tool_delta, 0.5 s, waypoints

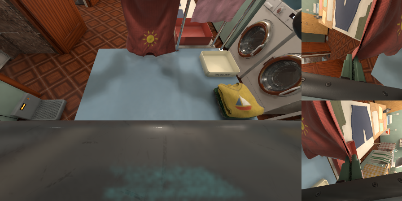R 120 138 592, -1 60 80, 0 -80 60, 3. L -123 137 590, 1 58 81, 0 81 -58, 3. Base. Head 0 63. Camera 1316, 0 89 45, 100 0 0

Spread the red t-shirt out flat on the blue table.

R499434470504500500497 L500566469495500500502 B500500500
